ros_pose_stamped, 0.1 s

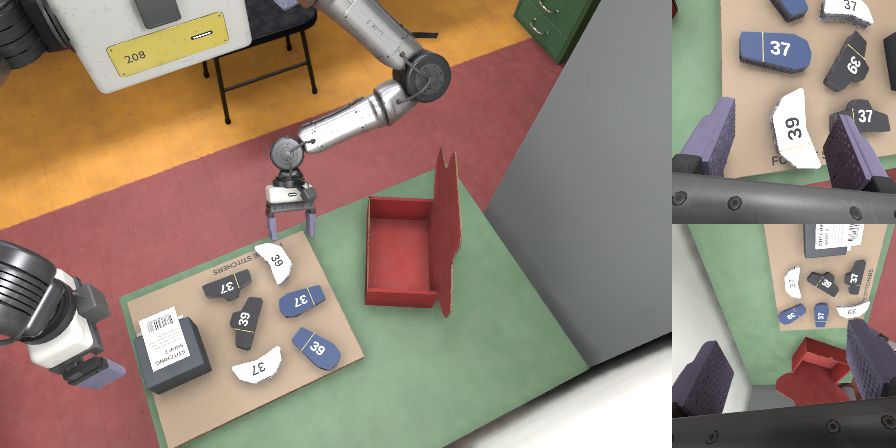R 569 -241 501, 5 6 -100, -100 -6 -6, 94. L 360 88 133, 70 -30 -64, -22 -95 21, 74. Base. Camera 840 -42 1108, -41 21 -89, 44 90 0
right_pose: {position: {x: 0.5691, y: -0.2406, z: 0.5011}, orientation: {x: -0.728, y: 0.684, z: 0.002, w: 0.039}}
right_gripper: {position: 0.0940}
left_pose: {position: {x: 0.3597, y: 0.0877, z: 0.1330}, orientation: {x: 0.905, y: -0.057, z: 0.398, w: 0.141}}
left_gripper: {position: 0.0737}
base: {forward: 0.0000, left: 0.0000, turn_left: 0.000}

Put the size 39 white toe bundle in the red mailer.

right_pose: {position: {x: 0.5690, y: -0.2407, z: 0.5011}, orientation: {x: -0.728, y: 0.684, z: 0.002, w: 0.039}}
left_pose: {position: {x: 0.3605, y: 0.0666, z: 0.1239}, orientation: {x: 0.914, y: -0.009, z: 0.400, w: 0.069}}
